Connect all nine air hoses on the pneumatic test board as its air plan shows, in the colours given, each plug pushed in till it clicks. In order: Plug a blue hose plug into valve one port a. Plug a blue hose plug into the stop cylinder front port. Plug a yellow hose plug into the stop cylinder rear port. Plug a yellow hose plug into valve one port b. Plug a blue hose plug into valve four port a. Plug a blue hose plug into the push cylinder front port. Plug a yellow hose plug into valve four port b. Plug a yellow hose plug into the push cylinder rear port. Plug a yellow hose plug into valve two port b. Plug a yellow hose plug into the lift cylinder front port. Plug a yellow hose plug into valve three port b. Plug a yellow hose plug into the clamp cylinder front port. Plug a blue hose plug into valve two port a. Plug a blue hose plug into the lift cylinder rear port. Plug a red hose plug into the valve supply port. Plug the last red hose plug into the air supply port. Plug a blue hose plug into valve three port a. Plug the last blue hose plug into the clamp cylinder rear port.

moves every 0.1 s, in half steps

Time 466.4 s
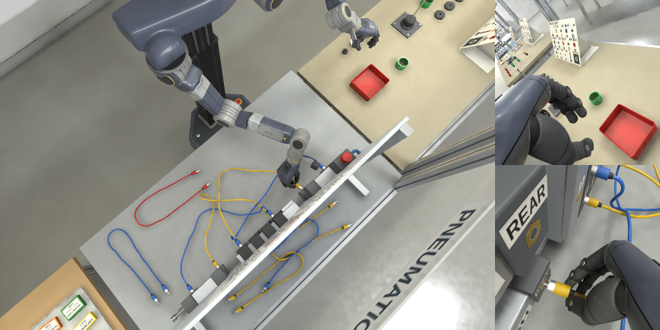C576 R549816307538590481426518435002t514538624i525557627m507552624r490540563l479539557e479777368 L617766436522597497406521474027t515474625i523432626m506432625r490460566l479461559e569705507

R504496498r500500497l501501498
R508496492l501501498
R514494488t505531485r500500497l500500498
R520494482r500500497l500500498
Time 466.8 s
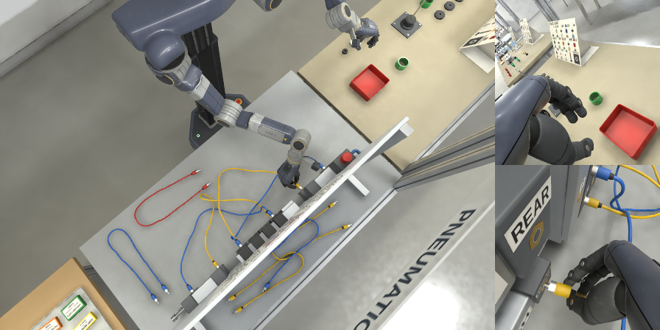C576 R549816306537591482426517435000t513539624i526556627m504551623r490540561l479540555e481776368 L617765436522597497406521474027t515474625i523432626m506432625r490460566l479461559e569705507

R524494478
R520494480r500501497l500501498
R518492484
hold
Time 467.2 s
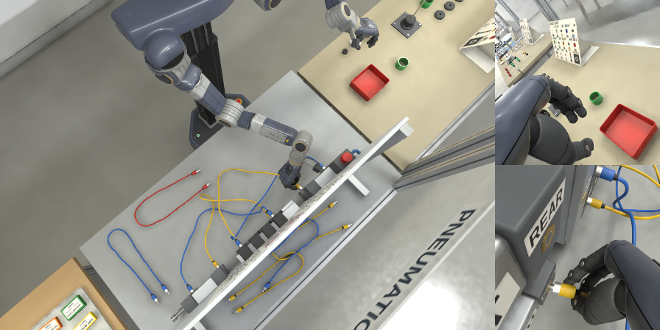C576 R550817305537591482426517435000t508541622i527556627m504550623r490540558l479540552e482774367 L616765436522597497406521474027t515474625i523432626m506432625r490460566l479461559e569705507

Rt510528487r500501499l500501499
hold
hold
Ri493479491r499501499
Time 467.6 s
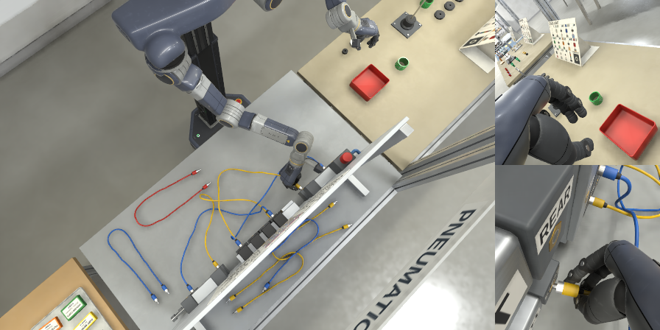C576 R551817305537591482426517436000t506544621i527557627m504547622r490542556l478541551e483774366 L617766436522597497406521474027t515474625i523432626m506432625r490460566l479461559e569705507

hold
R514490488
R514494488
R514492490
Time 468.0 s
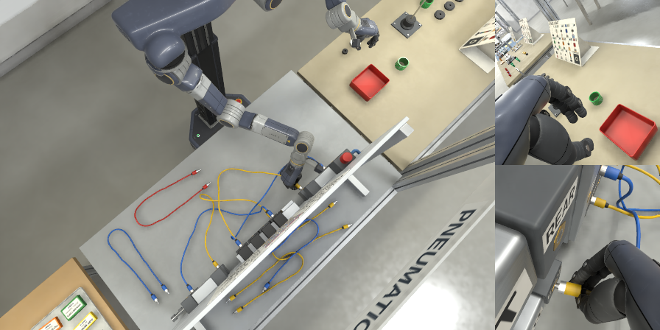C576 R552817304537591482426517435000t504546620i520557627m504547622r490542556l478542551e483773366 L617766436522597497406521474027t515474625i523432626m506432625r490460566l479461559e569705506

hold
hold
R508490496
R504488500
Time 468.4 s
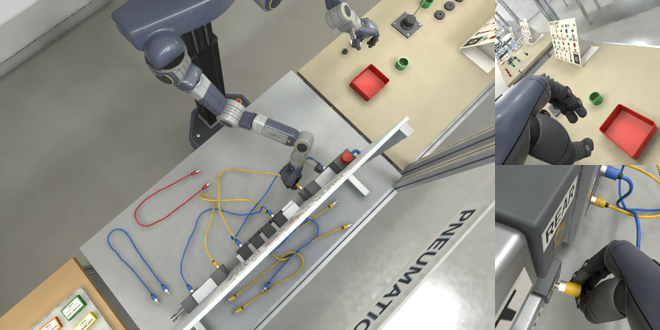C576 R552817305537591482426517435000t504546620i520557627m504548622r490542556l478542551e483773366 L617765436522597497406521474027t515474625i523432626m506432625r490460566l479461559e569705506

R502490500i499477491m501488493r500501500
R504490500
R508488496
R516486490m502486491
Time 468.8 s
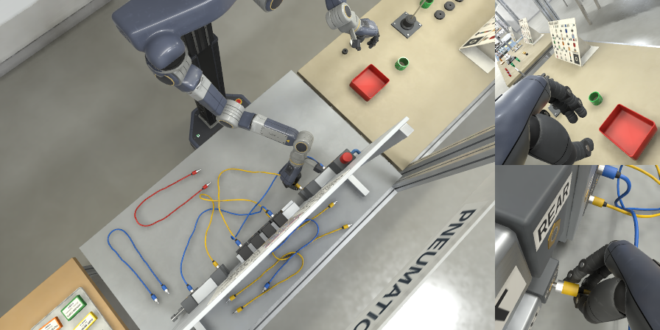C576 R551817305537591482425517436000t506545621i528556627m503553625r490543556l478542551e483774367 L617766436522597497406521474027t515474625i523432626m506432625r490460566l479461559e569705507

R522486484
R524486482i491479491
R524484482t513525488m499484491
hold
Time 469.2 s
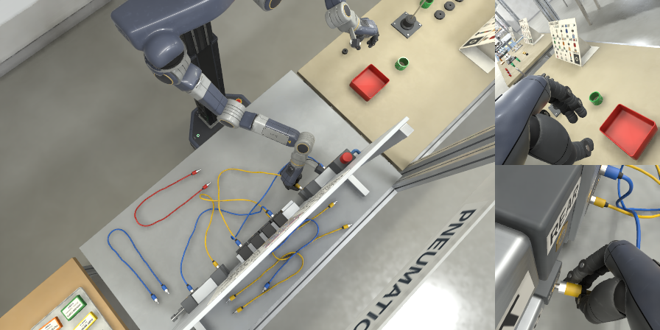C576 R552818304536592482425517436000t503546620i527556627m507553625r490543556l478542551e484772366 L616765436522597497406521474027t515474625i523432626m506432625r490460566l479461559e569705507

hold
hold
R504492496t515524490i493482493m498487492
R492498506t513514495i494486495m499493495r500499502l500500501
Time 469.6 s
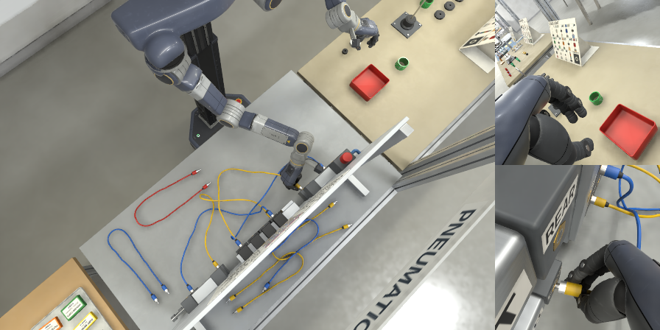C576 R552818304537591482425518436000t503546620i526556627m507550624r490543556l478542551e483773366 L617766436522597497406521474027t515474625i523432626m506432625r490460566l479461559e569705507

R492498506t510496501i497498497m500506499r500498506l501497503
Rt509482504i500508499m499514501l501498507
Rt507480504i501511500m499516502r500499507
Rt508481503i501513499l500500504
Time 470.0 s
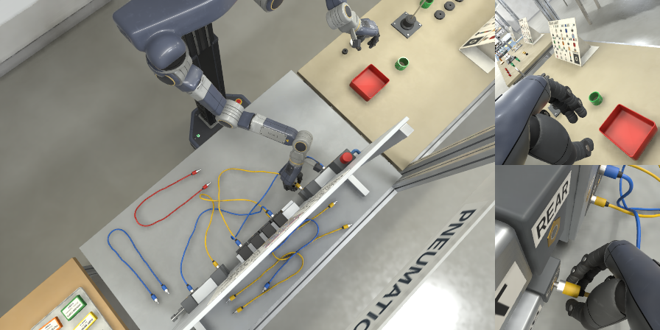C576 R551817305538590481427518434019t513530624i524565626m507564625r490541564l479539558e482775367 L617766436522597497406521474027t515474625i523432626m506432625r490460566l479461559e569705507

R494500500t504492501i500505499r500499503
Rt502499500r500500502l500500502
Ri499499500r500500501
hold
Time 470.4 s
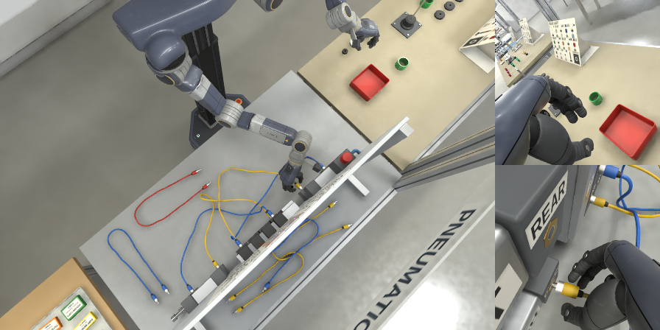C576 R551818305538590481427518434026t515526624i524567625m506567625r490540566l479539560e481775367 L617766436522597497406521474027t515474625i523432626m506432625r490460566l479461559e569705507

R494496504
R490492506
R488492508
R490494508
